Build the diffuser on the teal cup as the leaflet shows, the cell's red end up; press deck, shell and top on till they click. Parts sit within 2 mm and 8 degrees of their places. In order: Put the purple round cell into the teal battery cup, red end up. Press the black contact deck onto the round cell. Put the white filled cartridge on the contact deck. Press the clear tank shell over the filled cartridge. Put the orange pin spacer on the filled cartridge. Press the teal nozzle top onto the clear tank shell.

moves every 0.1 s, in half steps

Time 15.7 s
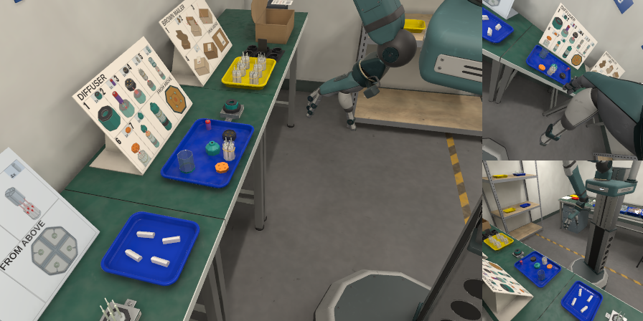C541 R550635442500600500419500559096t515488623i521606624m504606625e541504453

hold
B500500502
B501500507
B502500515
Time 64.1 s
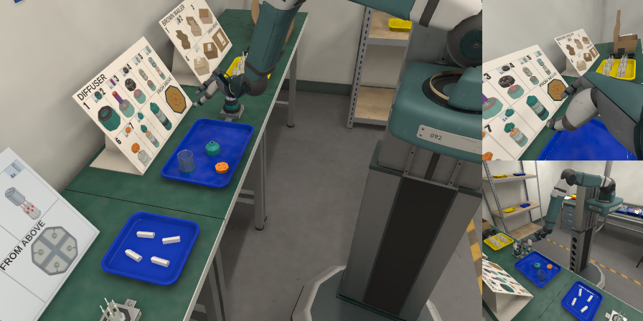C541 R458650500418557499499500600035t516512625i515581625m506543574e532543446

R497526429500490500500
R495534413500488500500
R494540404500486500500
R494544400500486500500
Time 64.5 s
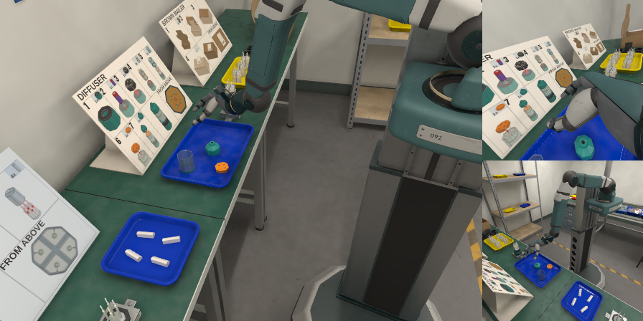C541 R458656484419558493491500600035t516512625i515581625m506543574e527545442

R494548404500486500500
R493548417499486502500
R494546437500490500500
R495540459500494500500
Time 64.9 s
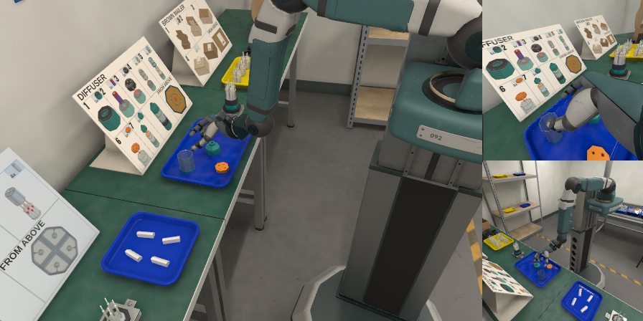C541 R457667466420558485482500598035t516512625i515581625m506543574e522553436

R498524480
hold
R501500498500500500500
hold
hold
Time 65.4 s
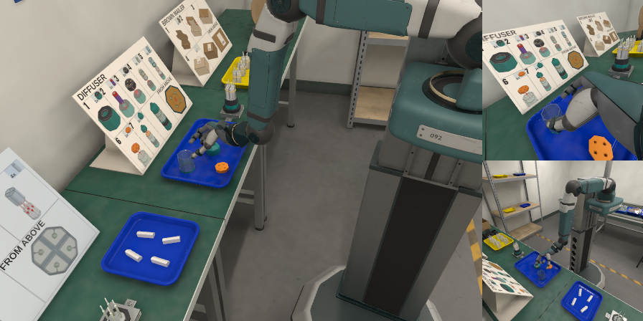C541 R456670464420557484481500598035t516512625i515581625m506543574e521556435

hold
hold
R486512496500498500500
R474524494500496500500
R471530492
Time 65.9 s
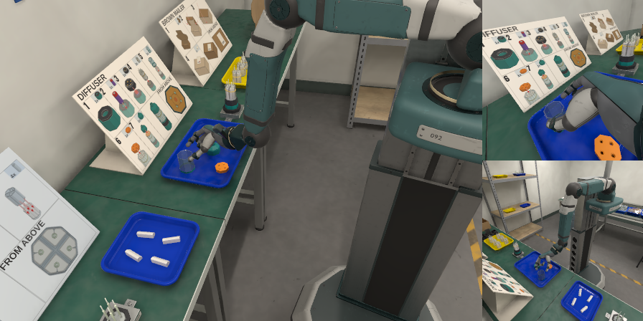C541 R453673463420557483479500598035t516512625i515581625m506543574e521559434

R474526494500498500500t500507500i500495500
R486514498500498500500
R496506500i500495500
Rt500505500i500495500
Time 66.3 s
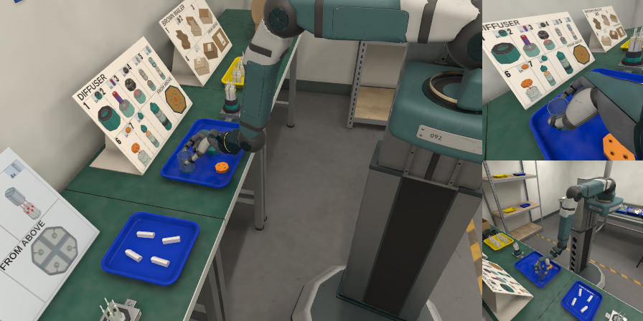C541 R450676462420557482478500598027t516518625i515577625m506543574e520563433

R500500500t499500500i500495500
Rt500502499i500497500
Rt500507498i500494499m500500498
Rt501512498i501491499m500500497
R500500500t500511498i501491498m500500497
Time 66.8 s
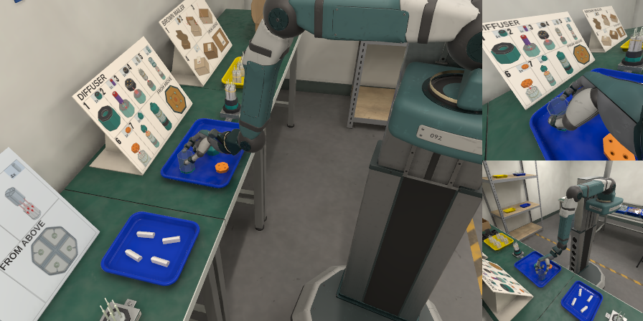C541 R450676462420557482478500598025t516519624i515575626m506543572e520563433

R500498500t500512498i501489498m500500497
R500482500m500500497
R500462500m500500497
R500438500m500500497
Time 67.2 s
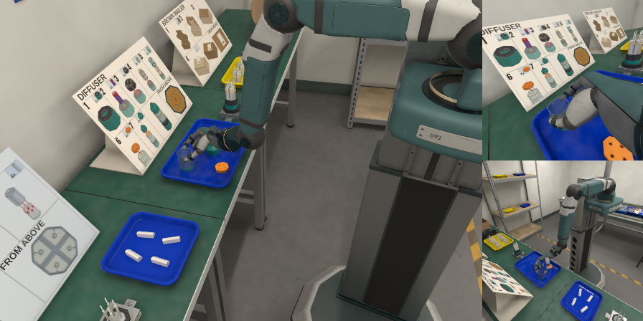C541 R450672462420557482478500598025t515519624i515575625m506543569e520559433

R500422500
R498420499m500500497
R499432497
R499458497
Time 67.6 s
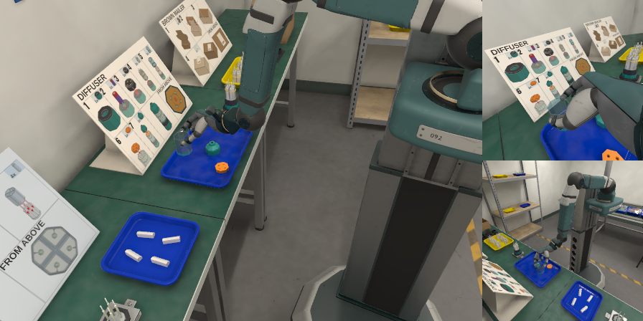C541 R450657462420557482478500598025t515519624i515575625m506543565e522544432

Rm500501498
hold
hold
hold
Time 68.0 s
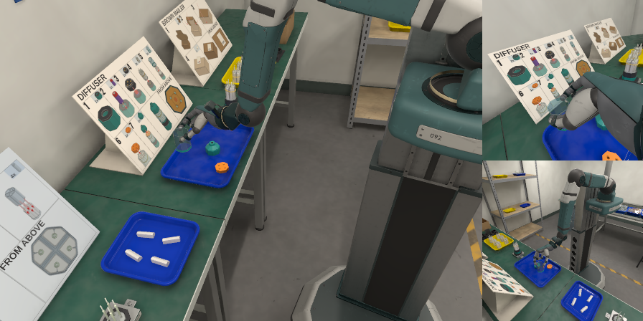C541 R450655462420557482478500598025t515519624i515575625m506544563e522542432

B496500502
B488500506
B478500511
B469499516
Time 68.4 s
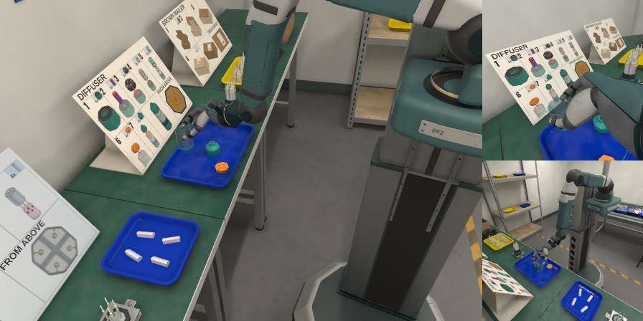C541 R452655466420557481476500597025t515519624i515575625m506544563e524542435

B461499521
B454499524
R500500500 B447499526
B441498529
